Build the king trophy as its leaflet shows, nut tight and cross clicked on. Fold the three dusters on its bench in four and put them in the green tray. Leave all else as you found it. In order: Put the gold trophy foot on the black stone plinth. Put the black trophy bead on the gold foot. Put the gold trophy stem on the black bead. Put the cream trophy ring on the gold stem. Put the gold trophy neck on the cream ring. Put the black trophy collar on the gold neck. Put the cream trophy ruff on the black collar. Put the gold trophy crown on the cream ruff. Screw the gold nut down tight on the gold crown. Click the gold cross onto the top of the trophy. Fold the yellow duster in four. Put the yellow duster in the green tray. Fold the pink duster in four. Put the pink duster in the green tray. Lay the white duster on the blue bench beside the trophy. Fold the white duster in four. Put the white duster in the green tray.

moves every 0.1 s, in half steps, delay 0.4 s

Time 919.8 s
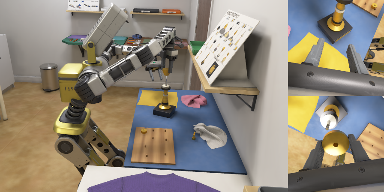C524 R537621606500600500559500419049e500584546 L527649642522564427404500471047e447618706

hold
hold
R499502498
R499506498
R502506499
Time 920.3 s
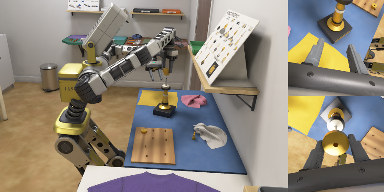C524 R537623608500600500560500420049e499585549 L527649642522564427404500471047e447618706

R500506500
R498506501
R500506500
R500506500
R500508500
R500510500
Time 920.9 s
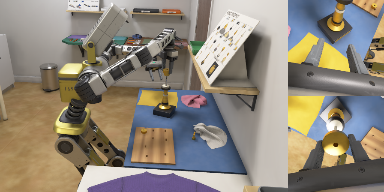C524 R537624608500600500560500420049e500585548 L527649642522564427404500471047e447618706

R500510500
R500510500
R500508500
R500508500
R500510500
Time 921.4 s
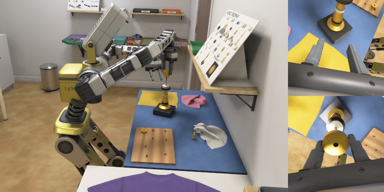C524 R537627608500600500560500420049e501586547 L527649642522564427404500471047e447618706

R500510500
R500510500
R500510500
R500510500
R500510500
